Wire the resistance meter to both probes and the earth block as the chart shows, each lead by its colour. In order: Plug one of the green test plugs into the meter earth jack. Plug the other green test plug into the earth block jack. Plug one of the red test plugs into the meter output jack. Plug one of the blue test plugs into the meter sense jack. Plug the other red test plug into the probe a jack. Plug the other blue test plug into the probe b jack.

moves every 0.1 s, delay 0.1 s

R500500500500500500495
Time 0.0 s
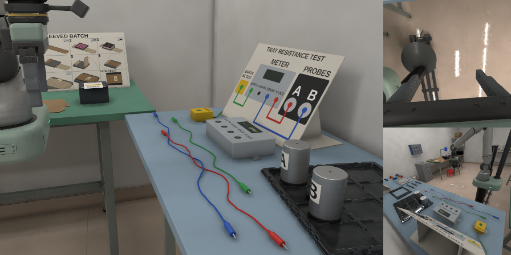C519 R431540410500600500529500404110e381440473

R504501501499499500500
R509502502498496501488
R518504504496492502500
R529506506494488503485
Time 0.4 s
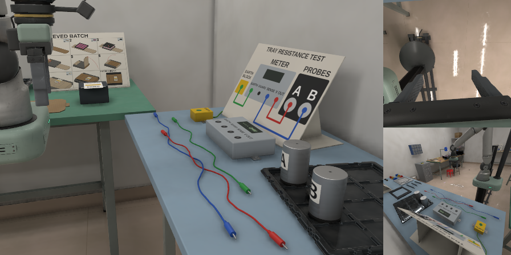C519 R435541411499600497535497407093e383440473

R536508508493486504500
R539510508492484504485
R539512508491483504500
R540512508491484504486
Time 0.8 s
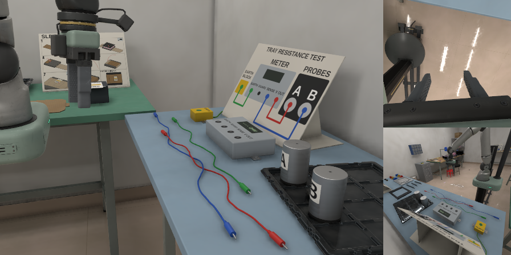C519 R452545414494599484557490419063e391442468

R540513508491484504500
R540513508491483504486
R539513509492483504500
R539513509492484504491
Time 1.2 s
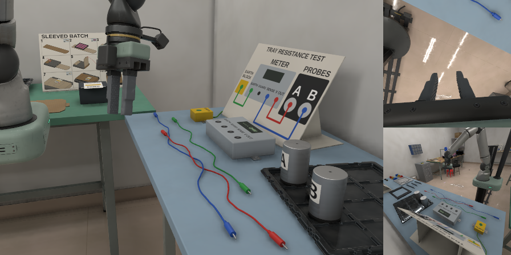C519 R470551418494595470577485437035e403446464

R539514509491484503500
R539515509491483503500
R539515508491483504500
R539516508491484504500e531517498
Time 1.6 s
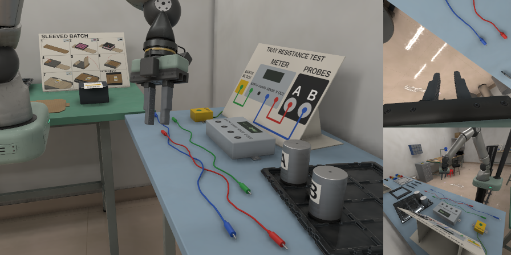C519 R485557421497591458589483458026e414450464

R539517509492484504500
R538517508492483504497
R538518508491483504500
R537519509491483503500
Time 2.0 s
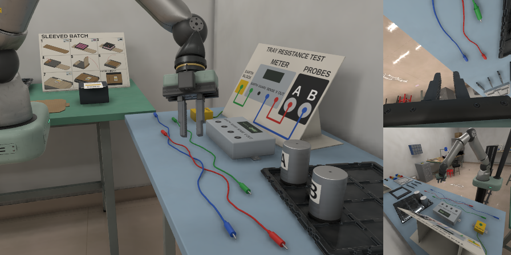C519 R505565425504583445598487487023e431461464

R536520509491483503500
R535521508491483504500
R534524508492484504500
R531527507492484504500
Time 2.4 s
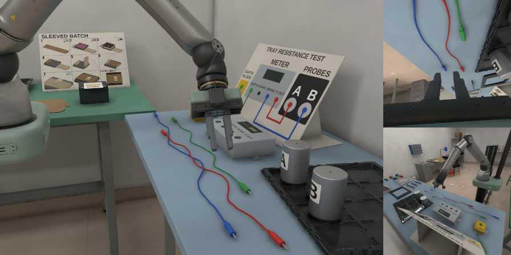C519 R519574429513577438599492511023e440469467

R525527505492485503500
R519527504494488502500
R511521502496492501500e512517502
R505514501498496501500
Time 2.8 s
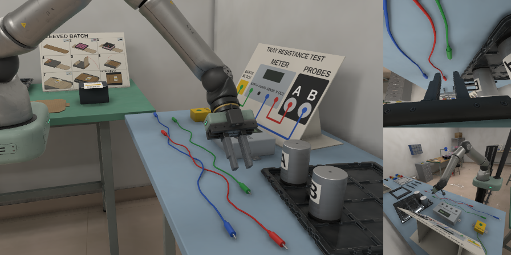C519 R529586431523571433595500532023e451482471

R501507500
hold
hold
R500501499
R502510499
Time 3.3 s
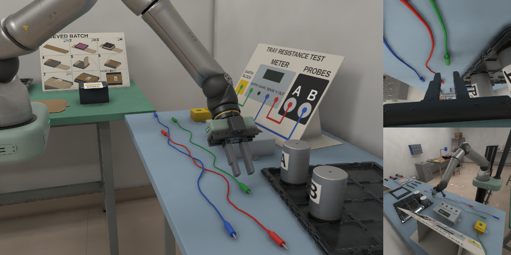C519 R530588431523571433594500533023e452483471

R504518498
R503519499500499500500
R500516500
R500510500
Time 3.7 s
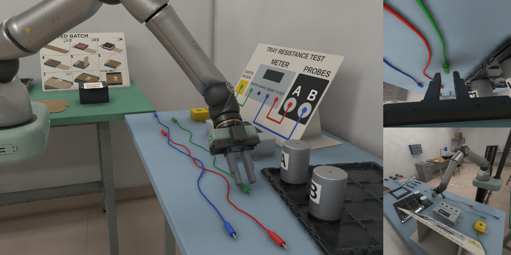C519 R531595431523571433594500533023e455488471

hold
R500501500500500500477
hold
hold
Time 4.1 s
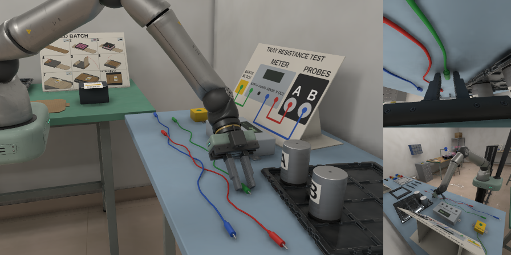C519 R531597431524571433594500534011e456489471

hold
hold
hold
R499495501501501499500
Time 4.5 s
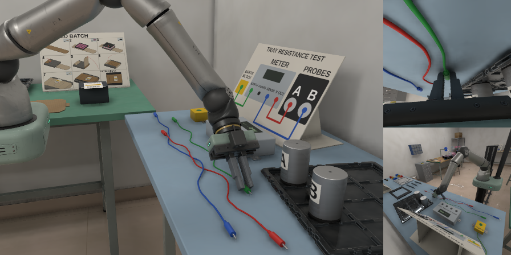C519 R531597431524571433594500534010e456489471

R499489503503503499500
R499481508506505497500
R498477512509507496500
R498476516512509495500
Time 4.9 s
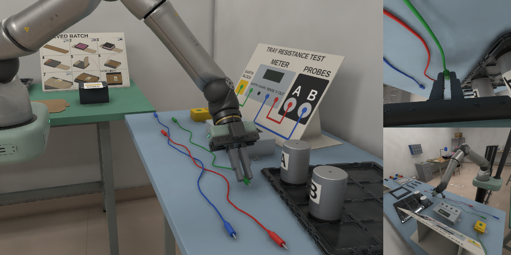C519 R530589434522575438596493526010e452483470

R497480519513511494500
R497483523514511493500
R497485524514511493500
R497487525514511493500
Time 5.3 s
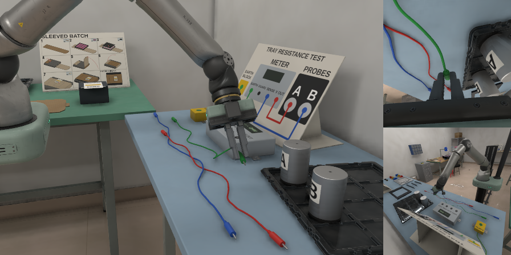C519 R529581444522584451598479507010e446475468

R497488526514511494500
R496489527514511494500e489489494
R496491527514511493500e490490495
R496492527514511493500e490490497
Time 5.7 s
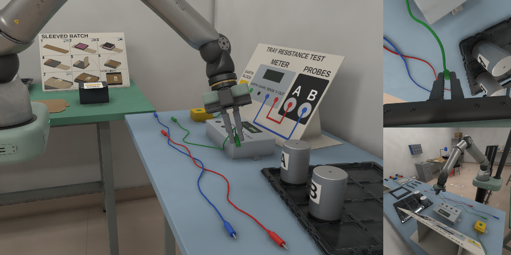C519 R528577456524591466594470485010e441470466

R497493528514511494500
R497493528513511494500
R496494529513511493500
R496495529514510493500
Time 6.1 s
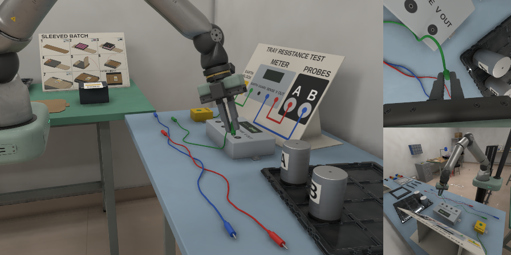C519 R526573468529594480586465463010e437466467

R497496529514510494500
R497496529514511494500
R497496530514511493500
R496497529514511493500
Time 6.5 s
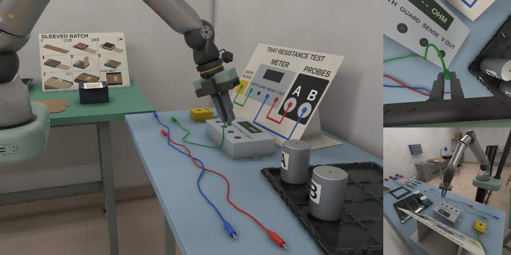C519 R525572481537593495575467442010e433462468

R496497529514511493500
R497498530514510493500
R497499530513510494500
R497499530513511494500
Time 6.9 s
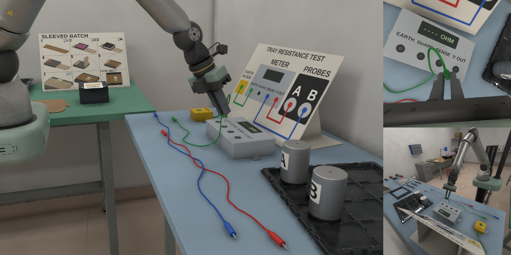C519 R524571493545589506562473427010e431460471

R497499530514511493500
R497500530514511493500
R497502530513510493500
R497504530513510493500
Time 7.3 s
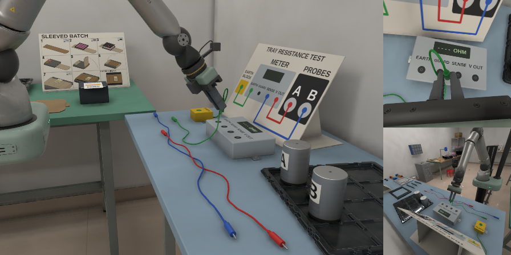C519 R522571506556582515546484413010e429457480

R497505529513511494500
R498508525511509495500
R498510520508507495500
R499510512505504497500
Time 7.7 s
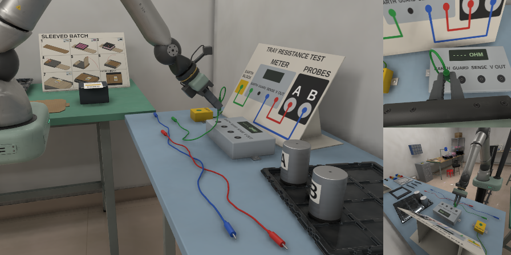C519 R521574519566572520531498405010e430459497

R499508506502502499500
R500505502
R499504501
R500502500
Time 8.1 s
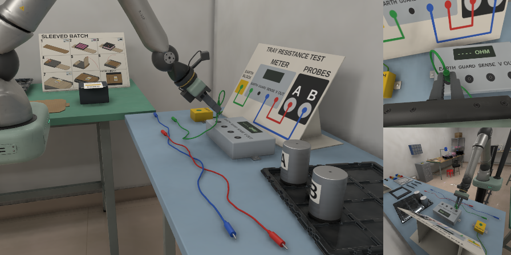C519 R521577521567571520529500404010e431460499

hold
hold
hold
R500504500501500500500
R501508500502500500500
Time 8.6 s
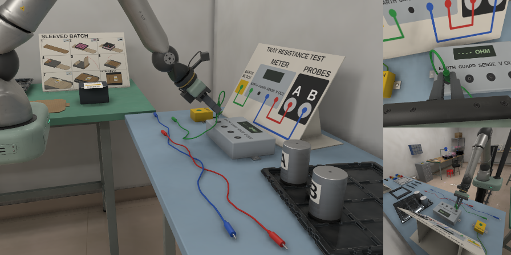C519 R521577521567571520529500404010e432461499

R501508500
R500507500
R499509500
R500511500
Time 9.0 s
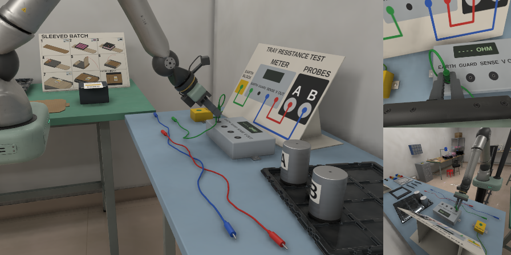C519 R521581521567571521529501404010e434463499

R500513500499500502500
R500513500
R499512500
hold
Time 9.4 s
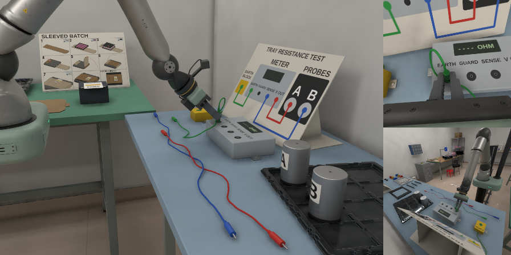C519 R521583521567571521529501404010e436464500

R499504500500500502500
R500500500500500501500
hold
hold
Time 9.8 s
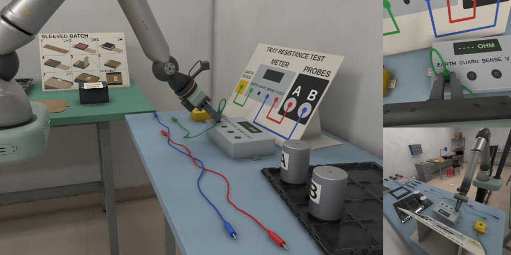C519 R521583521567571521529501404010e436464500

R500499500500500500513
hold
hold
hold
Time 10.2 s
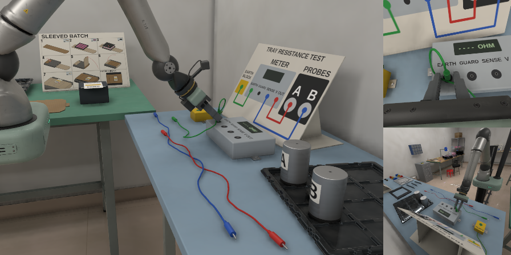C519 R521583521568571521529501404023e436464500

R497498500
R493494500501500501500
R487490501501502503500
R481487503502504505500
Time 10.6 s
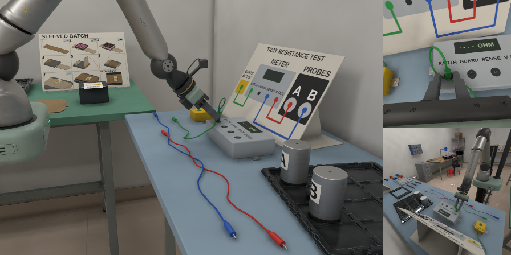C519 R518581521566572521528503404023e433461499

R480488508504506508500
R483492510506509512500
R486495512506510514500
R487496513506510514500
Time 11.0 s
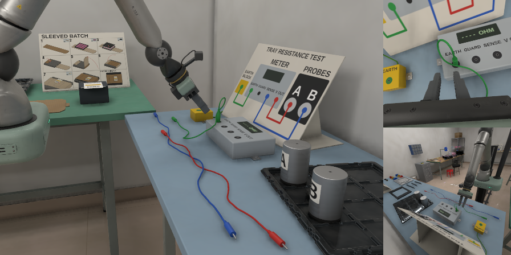C519 R511577524558579520516512402023e427457498

R487497514507510514500
R489498514507510514500
R489499514507510514500
R489499515506510514500
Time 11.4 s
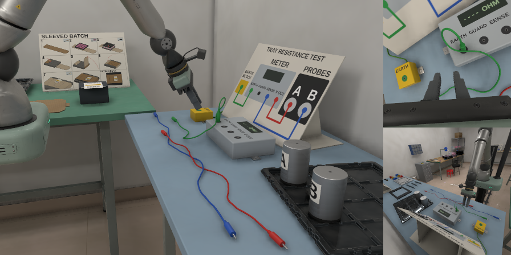C519 R505576531542589521495525403023e426456496

R489499515506510513500
R489500516507510513500
R491500514507511514500
R490501515507510514500
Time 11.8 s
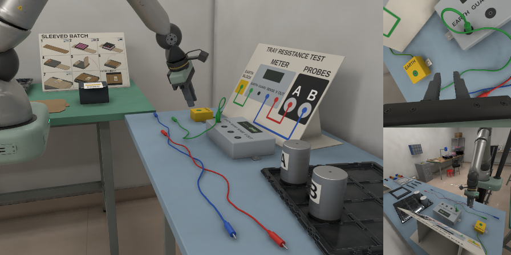C519 R500575538526593524473531409023e427457496

R490501515507510514500
R491501515506510514500
R491501515506510514500e510507496
R490502515507510514500
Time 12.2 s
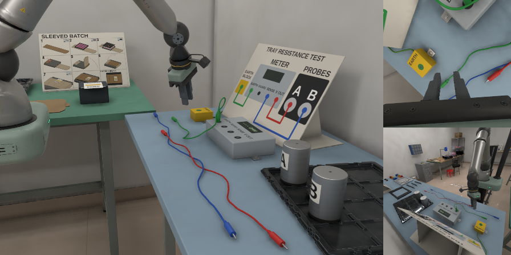C519 R497576544512595530455532417023e430458496

R491501514507510513500
R491502516507510513500
R491502516507510514500
R491504514507510514500
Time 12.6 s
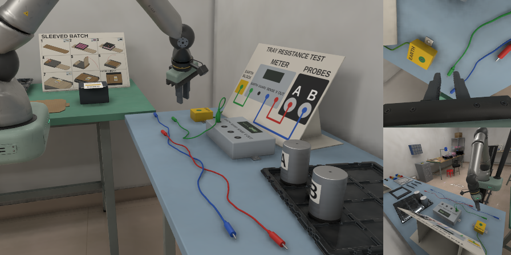C519 R493576551498592539436529429023e434462494

R492504515507510514500
R491504514507511514500
R492505513506511513500
R492507513506510513500
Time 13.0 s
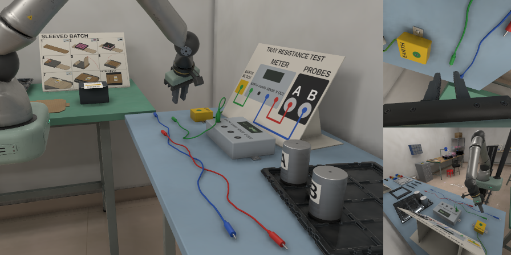C519 R488578558485585551419519445023e441467492

R493509513507510514500
R494511511507510514500
R494512509507509512500
R496515507506508510500
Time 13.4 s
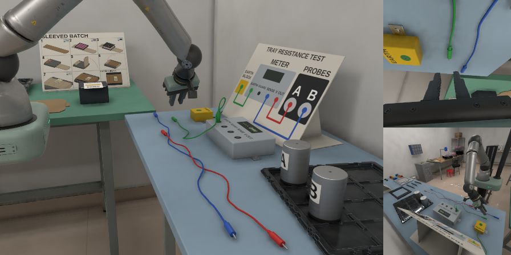C519 R485583563477575562409506459023e447474490

R498514503504506508500
R499511502502503505500
R499506501
R500503500
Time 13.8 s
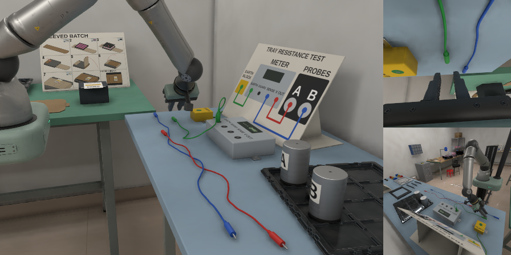C519 R485588564475571566406500465023e451480488

R500501500
hold
hold
R499509499
R499518499
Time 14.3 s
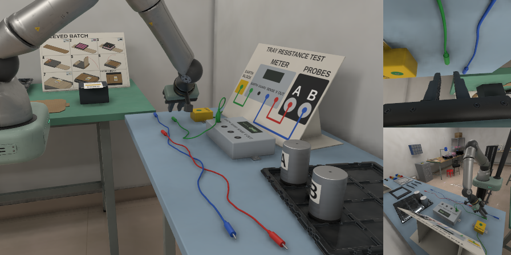C519 R485588564475571566406500465023e451480488

R500519499
R500515500
R500509500
R500504500
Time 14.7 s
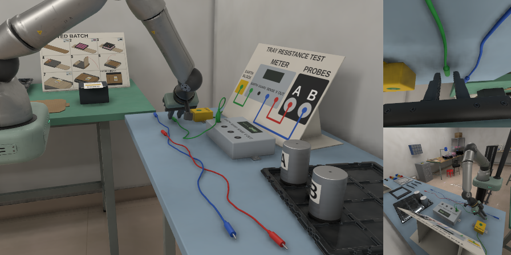C519 R484596564475571566406500465023e455485488

R500501500
R500500500500500500476
hold
hold
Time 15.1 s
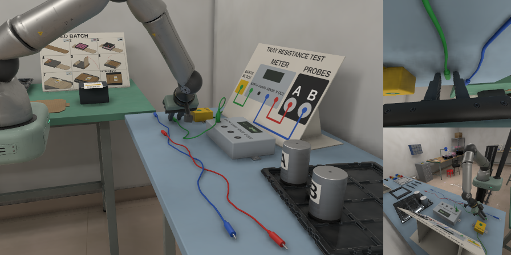C519 R484597564475571566406500465011e455485488

hold
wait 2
R500496500499499499500
R500491500498498497500
R500486500495497494500
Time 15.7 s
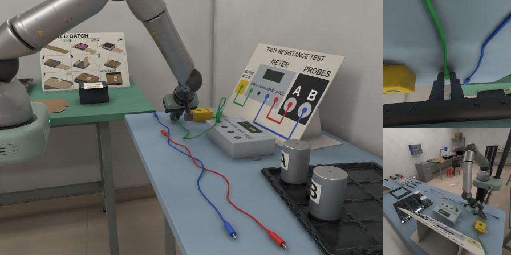C519 R485595564475572565407501464010e454485488

R501484501492495492500
R502485501490493490500
R503488501490493488500
R503489500489492487500
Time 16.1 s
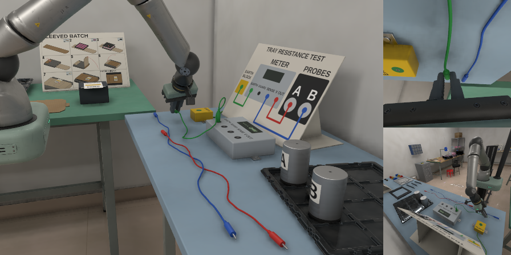C519 R485588564482583552412510454010e445474497

R503489500489492487500
R504489501489492487500
R504489501489492488500
R505490502489493488500
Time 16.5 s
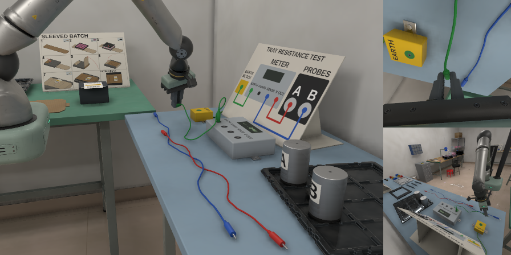C519 R487584564492592538420517443010e438468504

R506490501489493487500
R507491501489492487500
R507491501489492487500
R508491502489492487500
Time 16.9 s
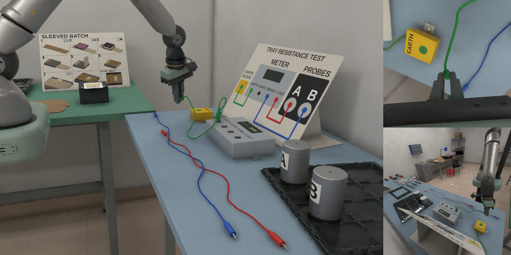C519 R489580565507597522431521431010e430463514

R509492502489493487500
R510493502488493487500
R510493502488492487500
R510494502489492487500
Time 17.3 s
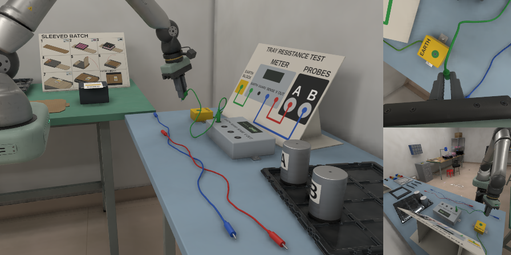C519 R494576566527596505446519418010e419462526

R511496501489493488500
R511497502489493488500
R512497502489492487500
R512498502489492487500
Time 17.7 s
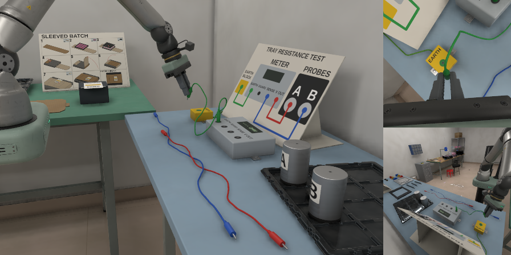C519 R499574566544589494459514410010e412464536

R512501502489493487500
R512503502489493487500
R511505502489492487500
R509508501491493489500
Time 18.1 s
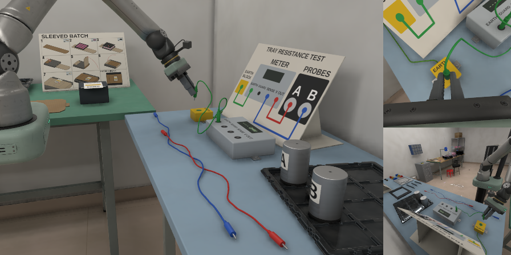C519 R505575567562577486472505404010e403472550

R507511501493495491500
R504510501496497494500
R502508501498499497500
R501506499
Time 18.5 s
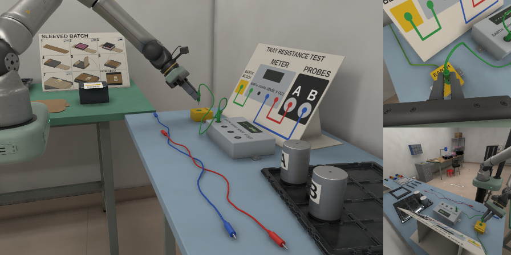C519 R507579568569570484477500403010e398481559

R500504500
hold
R500501500
hold
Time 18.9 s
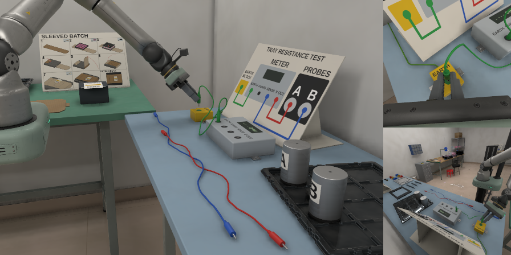C519 R507580568569570484477500403010e398482560

R500500500
hold
R500500500
R500504500
R500508499
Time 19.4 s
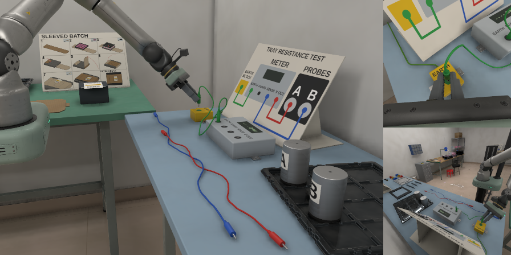C519 R507581568569570484477500403010e398482560

R500509500
R500508500
R500509500
R500511500500499501500
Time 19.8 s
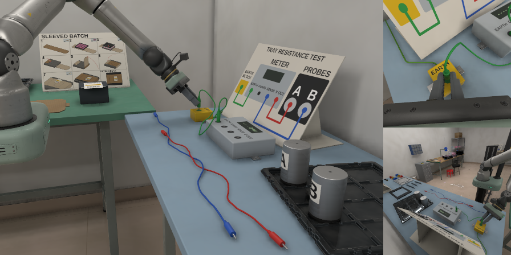C519 R507584568569570484477500403010e398484562

R500513500500499502500
R499513500500500502500
R499512500
R499507500
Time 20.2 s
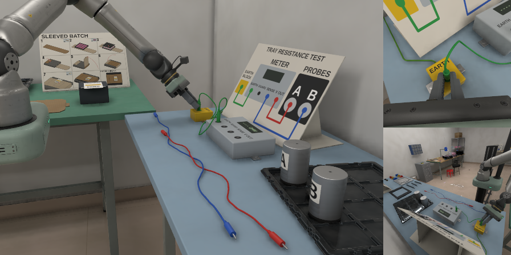C519 R507587568569570484477500403010e399487563

R499503500
R500500500500500501500
R500499500
R500499500500500500500
